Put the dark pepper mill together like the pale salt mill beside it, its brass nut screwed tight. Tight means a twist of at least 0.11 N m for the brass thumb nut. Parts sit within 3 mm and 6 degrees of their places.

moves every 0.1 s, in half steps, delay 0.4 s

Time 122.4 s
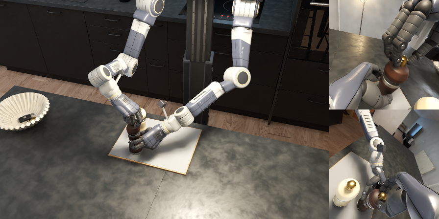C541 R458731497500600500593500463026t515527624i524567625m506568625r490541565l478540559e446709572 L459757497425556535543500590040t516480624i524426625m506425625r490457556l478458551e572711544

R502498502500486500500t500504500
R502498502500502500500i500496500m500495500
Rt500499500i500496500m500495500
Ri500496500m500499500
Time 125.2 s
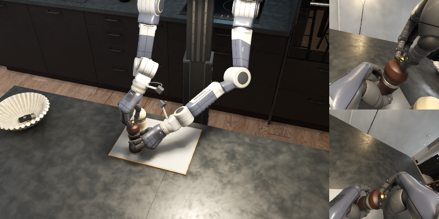C541 R458731497500600500419500441013t515532624i524559625m506560625r490542557l478542551e466720582 L459757497425556535543500590040t516480624i524426625m506425625r490457556l478458551e572711544

R502498502502478500500t500498500i500501500m500501500
R502500502500432498500t500497500i500503500m500503500
R502500504500406498500t499497500i500503500m500504500
R502500504500398500500t500497500i500503500m500504500
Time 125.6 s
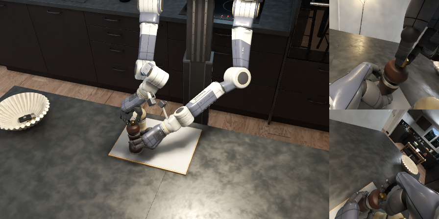C541 R458731497500600500400500495014t515531624i524559625m506560626r490542557l478542551e470714568 L459757497425556536543500590040t516480624i524426625m506425625r490457556l478458551e572711544

R502500502500396500500t500499500
R500498502500396500500i500503500m500503500r500500502l500499501
R500498502498398500500t500499500r500500504l500500503
R500500502498398500500r500499503l500499504
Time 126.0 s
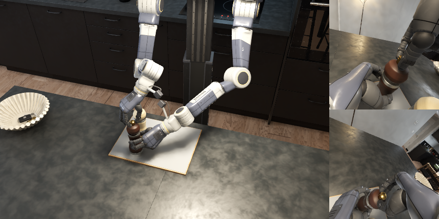C541 R458731498501600500417501444020t515528624i524563625m506564626r490542557l478542551e467718577 L459757497425556535543500590040t516480624i524426625m506425625r490457556l478458551e572711544

R500500502500398500500i500502500r500498506l501497504
R498498500500398498500i500501500r500499505l501498505
R500498500500398498500r500499505 Lt504467489i497518495
R500498502500396498500r500500502
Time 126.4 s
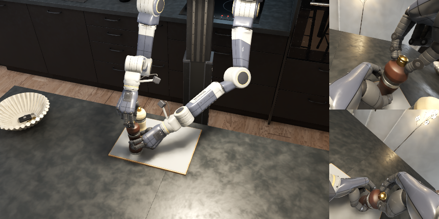C541 R458731498500600501481501402024t515527624i524566625m506567626r490542559l478541553e465722588 L459757497425556535543500590040t516480624i524426625m506425625r490457556l478458551e572711544

R500498502500396498500r500500502l500500501
R500498502500398498500r500500501l500500501
R502498502500398500500 Li498517496m500516496
R502498502500396500500
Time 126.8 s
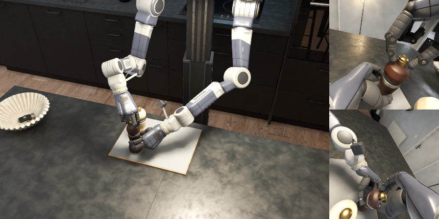C541 R458731497499600500556501417026t515526624i524567625m506567626r490540565l479539558e456718583 L459757497425556535543500590040t516480624i524426625m506425625r490457556l478458551e572711544

R502498502502396500500t500501500m500498499
R502496500500398500500t501506499i499497499m500496498r500500499l501500499
R502496500500424500500t500504500i500496500m500494499r501500500l501500500e493436447
R502498502500470500500m500496500r501500500
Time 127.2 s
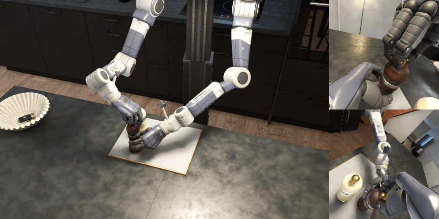C541 R458731497500600500598500482026t515526624i524567625m506567626r490540566l478539559e446707570 L459757497425556535543500590040t516480624i523426625m506425625r490457556l478458551e572711544

R502498504500498500500t500502501i500497501m500497501r500500501
Rt500503501i500496501m500496501
Rt500499500i500495500m500496500r499500500
R502500500500502500500i500494500m500501500
